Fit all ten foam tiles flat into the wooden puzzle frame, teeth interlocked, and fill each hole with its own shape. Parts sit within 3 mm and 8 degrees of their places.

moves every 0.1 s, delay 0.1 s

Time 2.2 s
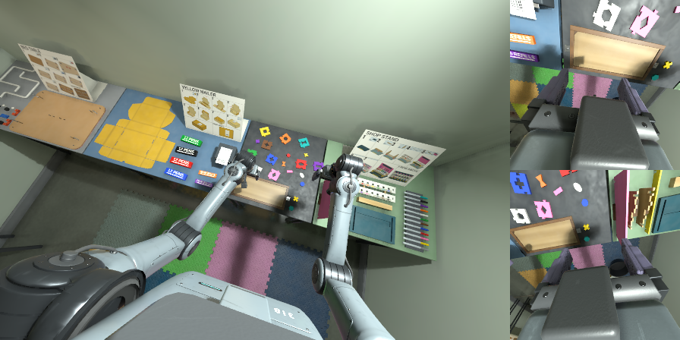C572 R584696295500600500596500471094e560651208 L494721309500600500596500471094e444653235

hold
B500500503
B501500511
B502500521
B502500531
B503500541
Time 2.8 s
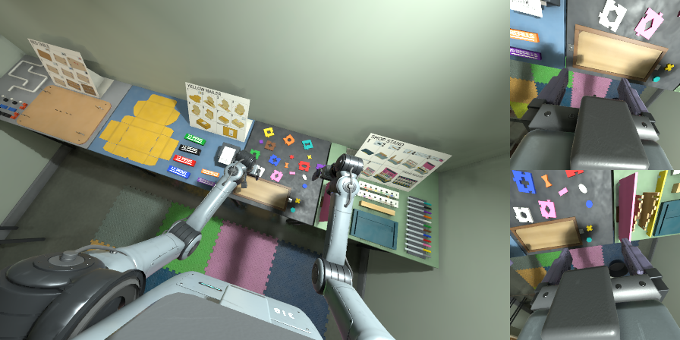C572 R583696296500600500596500472094e560651208 L492721310500600500596500472094e444653235

B503500550
B504500558
B505499564
B505499570
B505499574
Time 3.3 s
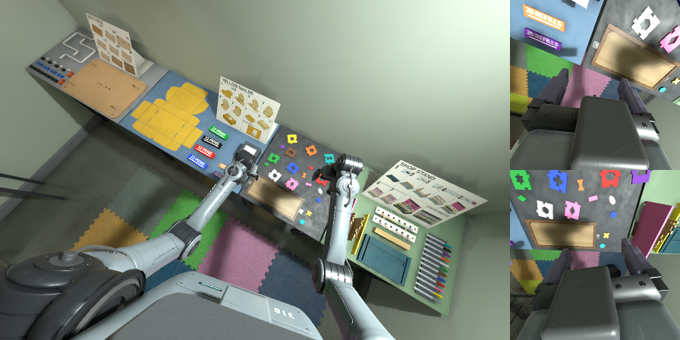C572 R581695303500600500597500474094e560649213 L490719315500600500597500474094e444651240

B505498576
B506498578
B506498577
B505498575
B505498572
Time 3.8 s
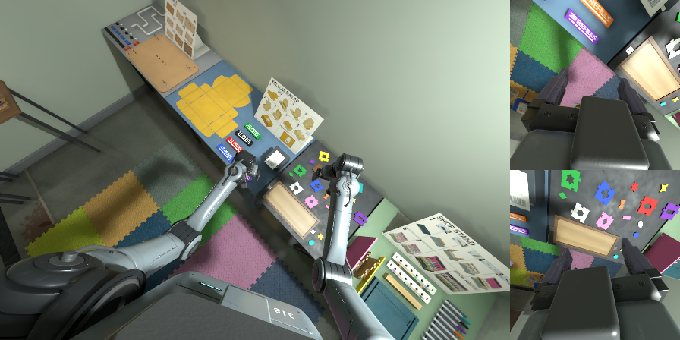C572 R580694303500600500597500475094e560648213 L489718314500600500597500475094e444650239

B505498568
B504498562
B503498555
B503499547
B503499538
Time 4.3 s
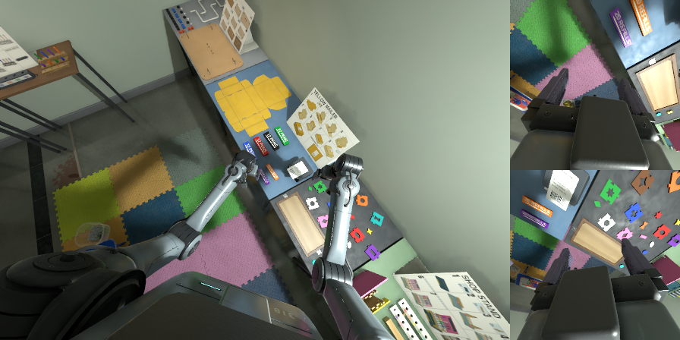C572 R574697299500600500596500472094e551651210 L483722312500600500596500472094e435653237

B502499528
B501499518
hold
hold
hold
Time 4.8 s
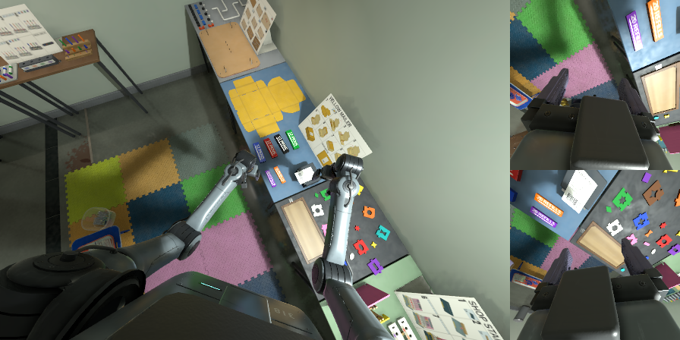C572 R582692298500600500596500471094e558646212 L492717313500600500596500471094e442648238

hold
hold
R506507498500503500481 L497499497
R514515496500506500500 L493497493
R524520492500511500500 L488495487
R532520490500515500500 L484493483
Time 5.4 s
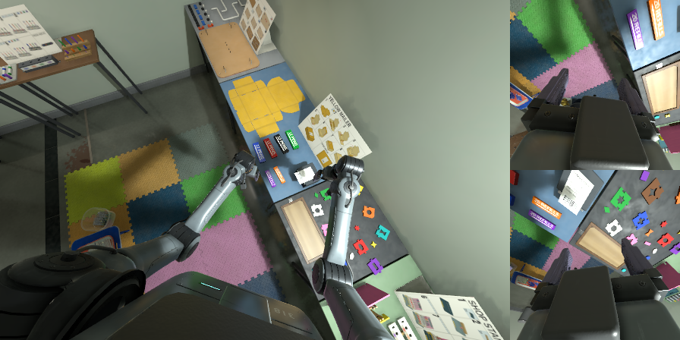C572 R585695298500600500594500467094e558647211 L490716312500600500596500471094e441649236

R540513487500519500500 L480492479
R546504486500521500500 L477491476
R548500485500522500500 L477490475
R547500485500522499500 L477490475
R547499486500522499500 L476490476
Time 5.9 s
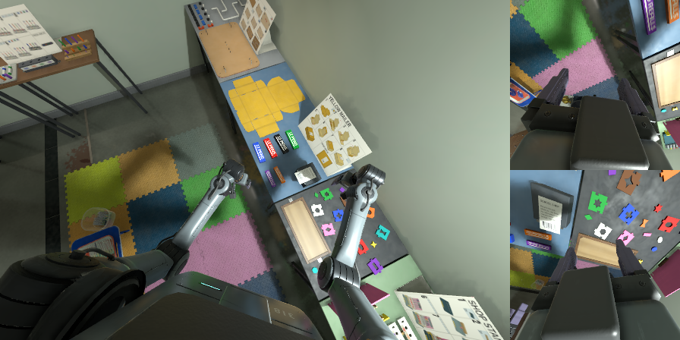C572 R607701291499600500576501435075e564646212 L479711300500600500596500471094e432650222

R547499486500522500500 L477491475
R547500486500522500500 L477491476
R547500485500522499500 L476490476
R547500485500522499500 L476490475
R547500486500522500500 L477490475
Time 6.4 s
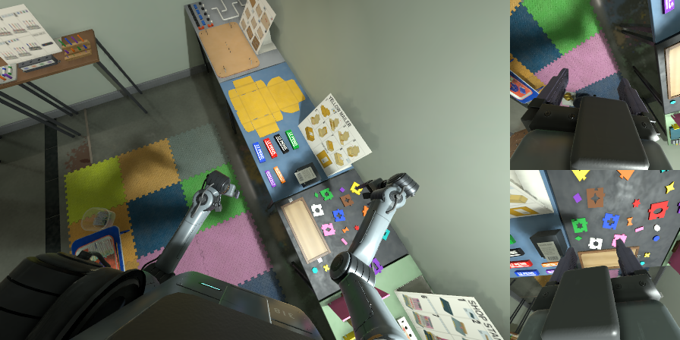C572 R636701282500600500538500408075e576641217 L464705285500600500596500471094e423646202

R547499486500522500500 L477491476
R547499486500522499500 L477490476
R547500485499521499500 L477490475
R546500485499521500500 L477491475
R542499488500519500500 L480492479
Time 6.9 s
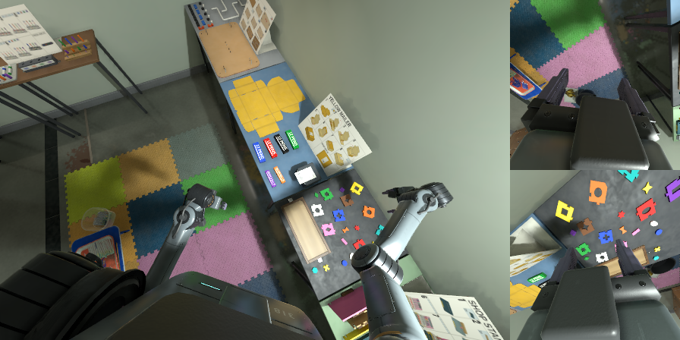C572 R660701274500600500501500400075e588634223 L453700272500600500596500471094e420640188

R534499490500516499500 L483493483
R524499493500512499500 L487494487
R516500495500507499500 L491497491
R508500498500503500500 L496499496
R503500499500501500500
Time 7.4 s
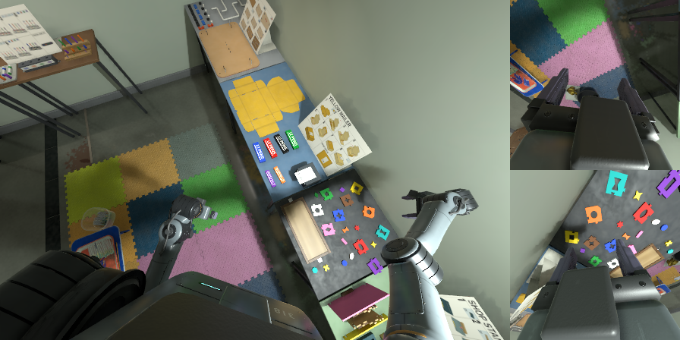C572 R677701269500600500473500404075e602621227 L444696263500600500596500471094e422633176

hold
R499500500
hold
hold
R500503500 L500502500
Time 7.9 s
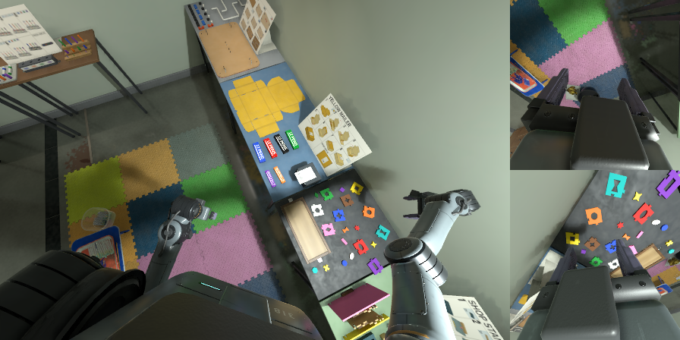C572 R677701269500600500473500404075e602621227 L444696263500600500596500471094e422633176

R500507500e499507500 L500506500e501507500
R500511500e499514499 L500511500e501513500
R500516500e499519499 L500515500e501517500
R500519500e500519500 L500519500e500519500
R500523500e501519501 L500524500e500520500
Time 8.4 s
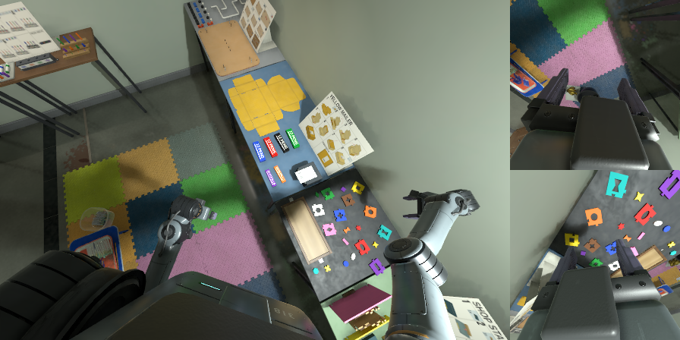C571 R673702275500600500473500404075e598622233 L440696268500600500596500471094e418634181

R500525501e501518501 L500526500e499520500
R501524500e501519501 L500524500e499520500
R501521500e500521500 L500520500e500520500
R500519500e499521500 L500519500e500520500
R500520499e499520500 L500520500e500520500
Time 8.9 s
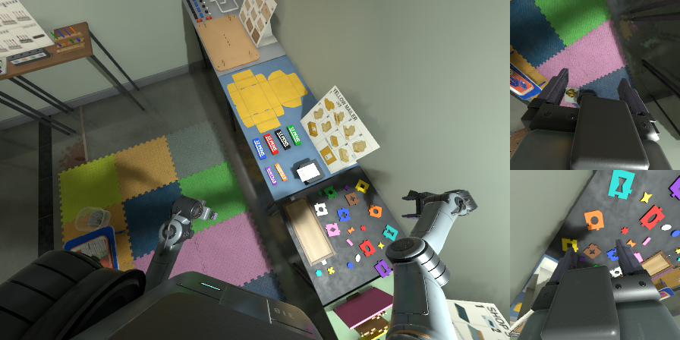C571 R675705272500600500473500404075e601622230 L442700266500600500596500471094e420636179

R500521500e500520501 L500521500e500520500
R500520500e499521500 L500520500e500520500
R500520500e499521500 L500520500e500520500
R500520500e499521500 L500519500e500520499
R500520500e499521500 L500520500e500520500
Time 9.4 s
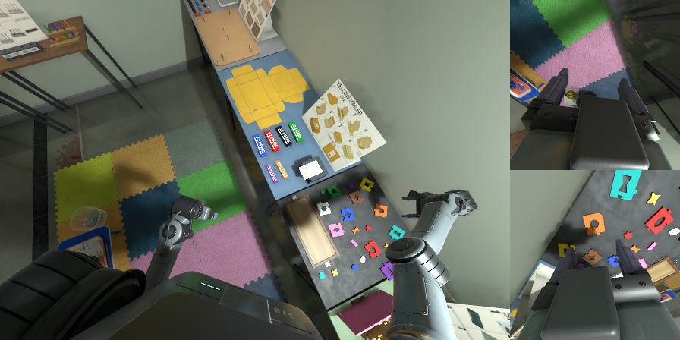C572 R677706269500600500473500404075e603624228 L444701264500600500596500471094e422637177

R500520500e499521500 L500520500e500520500
R500520500e499521500 L500520500e500520500
R500521500e500521500 L500521500e500520500
R500521500e500520500 L500521500e500520500
R500520500e500520500 L499520500e500520500
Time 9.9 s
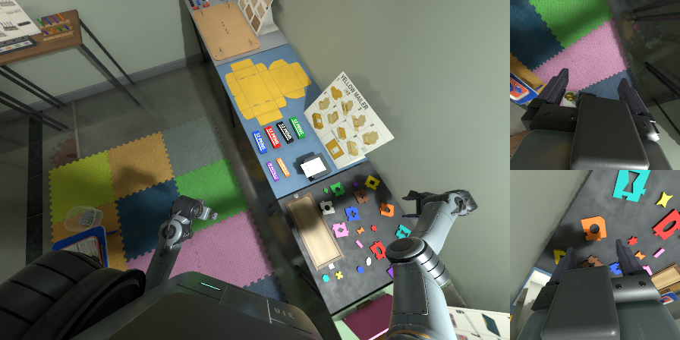C571 R675704273500600500474500404075e600622231 L441699266500600500596500472094e420635178

R500519500e499520500 L500519500e500520500
R500519500e499521500 L500519500e500520499
R500521500e500520500 L500521500e500520500
R500520500e500520500 L500520499e500520500
R500519500e500520500 L500520500e500520500
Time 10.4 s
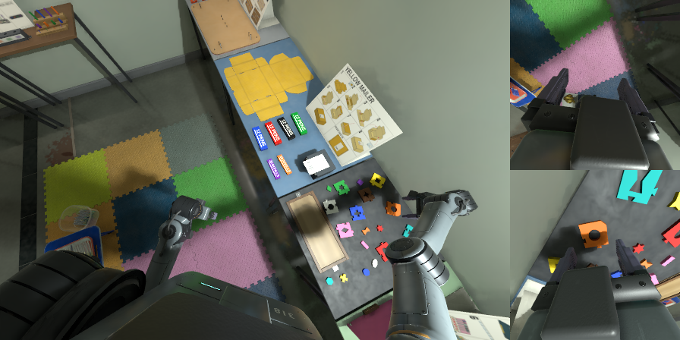C572 R676705270500600500472500404075e601623229 L442700266500600500596500471094e420636178

R500520500e500520500 L500520500e500520500
R500518500e499521500 L500518500e501520500
R500514500e498523499 L500513500e501520499
R500509500e498517499 L500509500e501514499
R500505500e499507500
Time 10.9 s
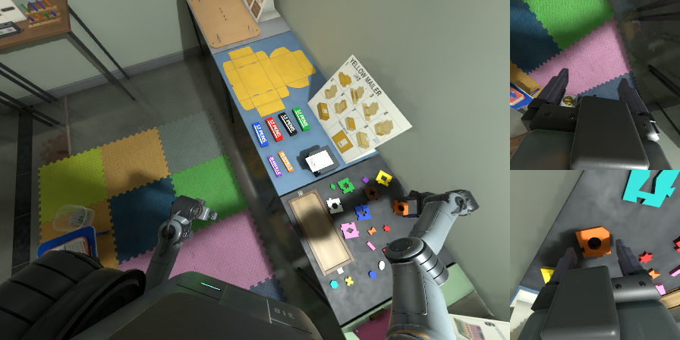C571 R673701273500600500475500403075e599621230 L440696263500600500596500473094e419633175

hold
hold
hold
R499507501 L500501500
R499513501
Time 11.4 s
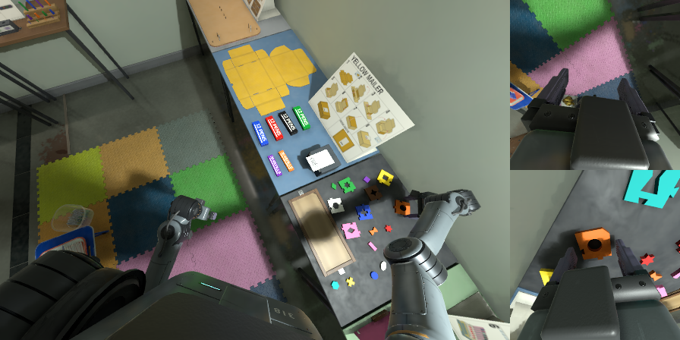C572 R678704268500600500473500404075e603624226 L444699261500600500596500471094e423636174

R500512501
R500508500
hold
hold
R500501500501500500480
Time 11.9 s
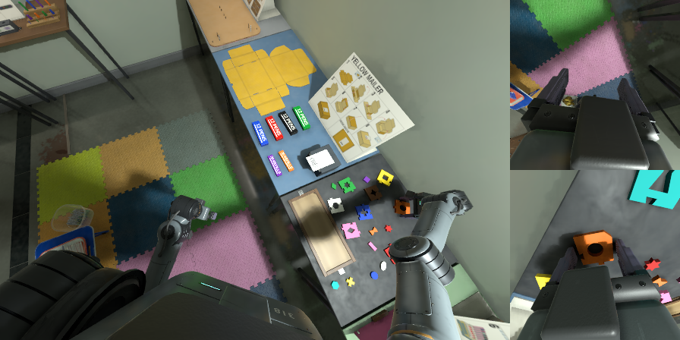C572 R678709268500600500473500404075e605622227 L444699261500600500596500471094e423636174

hold
hold
hold
hold
hold
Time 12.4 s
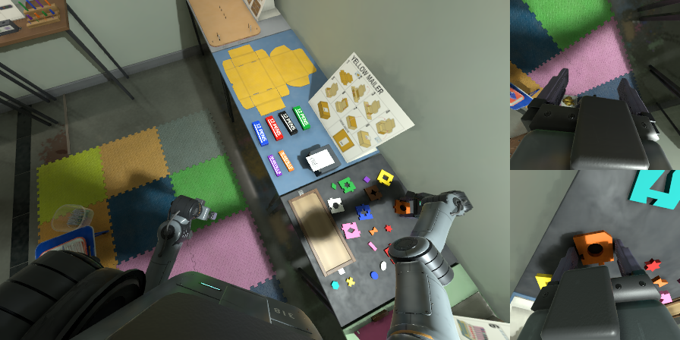C572 R678709268500600501473501404064e604622227 L445699261500600500596500471094e423636174

hold
hold
R500492500499500500490
R499484500499499500500
R493483501500496500500
R485488501500492500500
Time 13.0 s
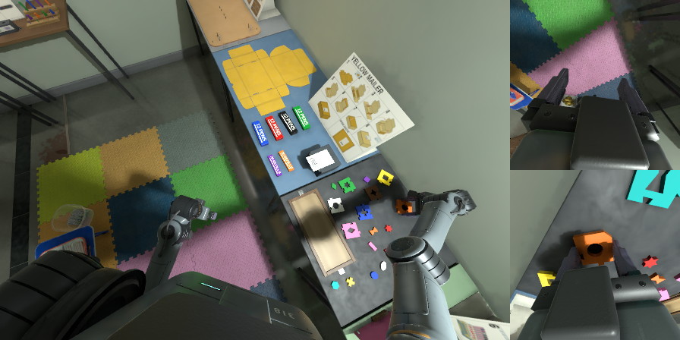C572 R678705268500600500474500403062e603624226 L445699261500600500596500471094e423636174

R473495502500486500500
R463499502500480500500
R454501503500475500500
R448501504500472501500
R446501504500471501500
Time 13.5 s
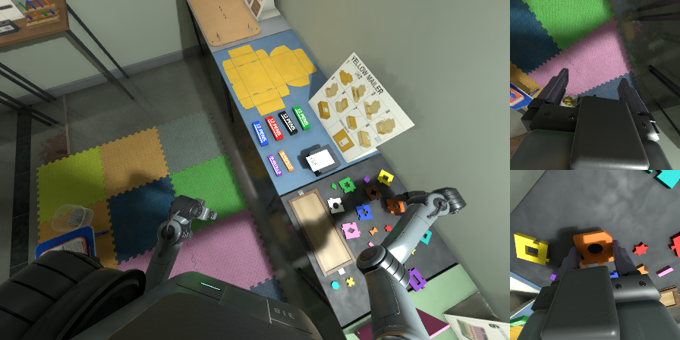C572 R661701269501600501504501400062e588639218 L445699261500600500596500471094e423636174

R446501504500470500500
R446501504499470500500
R446501504499471501500
R447501505500471501500
R447501505500471501500
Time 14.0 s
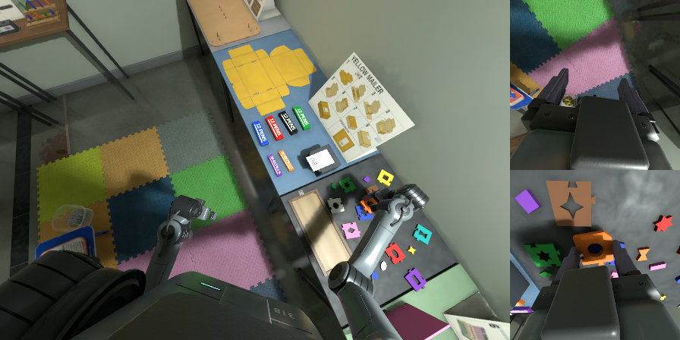C572 R632701272501600500557500418062e570649206 L444699261500600500596500471094e423636174

R446501504500471500500
R447501504500471500500
R448500504500471501500
R448500505500471501500
R447500505500471500500
